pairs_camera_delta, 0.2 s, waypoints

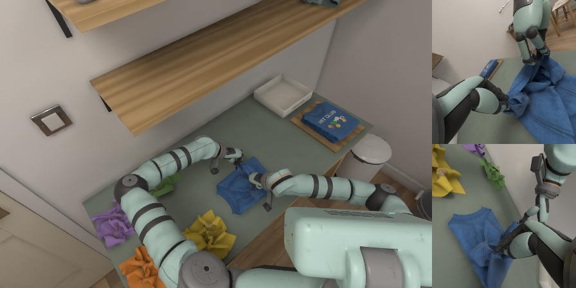R 156 161 926, 21 48 85, -72 -51 47, 0, tips 6 43 102, 17 36 103, 4 54 105. L 85 81 994, 19 57 80, -92 40 -6, 0, tips 10 -40 104, 18 -42 106, 3 -42 105. Base. Camera 1720, -7 -62 -78

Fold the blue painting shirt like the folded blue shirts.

R: position x=-2 y=+1 z=-2 rotation rx=+0.0 ry=+0.1 rz=+0.0 thumb thumb_x=+11 thumb_y=+29 thumb_z=-18 index index_x=-3 index_y=-18 index_z=-12 middle middle_x=+0 middle_y=-12 middle_z=-5 | L: position x=-2 y=+1 z=-2 rotation rx=+0.0 ry=+0.1 rz=-0.1 grip=+1 thumb thumb_x=+8 thumb_y=-33 thumb_z=-21 index index_x=-3 index_y=+24 index_z=-13 middle middle_x=+1 middle_y=+12 middle_z=-7 | base forward=+0 left=+0 turn_left=+0.0
